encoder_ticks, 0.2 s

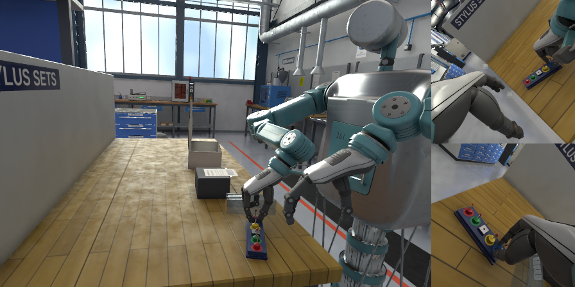R joints 73 1 -92 94 31 -94 97, 448 68 32, 0 1 -100, 100 -9 0, 2, tips 15 34 124, 16 57 125, 6 45 63. L joints 83 77 -83 139 54 -67 58, 404 263 137, 0 0 -100, -98 19 0, 93, tips 15 6 124, 24 -100 125, 6 -103 125. Torso joints 358. Base. Camera 699 646 365, -22 -95 -21, -98 21 5
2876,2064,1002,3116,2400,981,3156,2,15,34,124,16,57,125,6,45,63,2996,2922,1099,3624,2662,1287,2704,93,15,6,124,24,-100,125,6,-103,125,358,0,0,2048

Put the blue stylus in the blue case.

2876,2064,1002,3115,2400,981,3156,3,16,34,124,16,58,125,6,45,63,2996,2922,1099,3624,2662,1287,2704,72,15,-2,124,24,-88,125,6,-90,125,358,0,0,2048
